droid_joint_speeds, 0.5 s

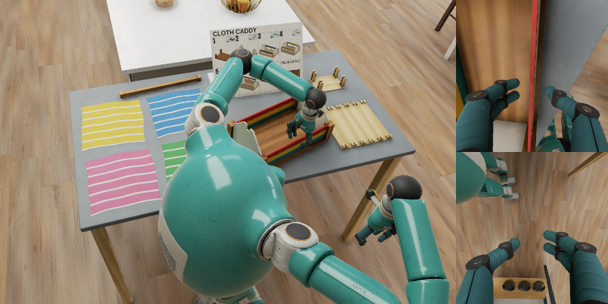R joints 82 101 -42 135 123 -99 67, 258 -294 1127, 1 0 -100, 99 -11 1, 37, tips 0 -28 146, 12 26 147, -12 27 147. L joints 83 61 -71 112 89 -93 162, 407 198 958, -1 11 -99, 5 -99 -11, 40, tips 0 29 146, 12 -28 146, -12 -28 147. Torso joints 488. Base. Camera -376 -515 2090, 35 53 -77, 87 -50 5

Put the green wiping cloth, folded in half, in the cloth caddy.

[0.16, -0.47, -0.06, -0.03, -0.07, -0.09, 0.43, 0.64, 0.000, 0.000, 0.000, 0.000, 0.000, 0.000, 0.000, 0.000, 0.000, 0.17, 0.11, 0.08, 0.01, 0.21, -0.12, -0.23, 0.64, 0.000, 0.000, 0.000, 0.000, 0.000, 0.000, 0.000, 0.000, 0.000, 0.001, 0.000, 0.000, 0.000]
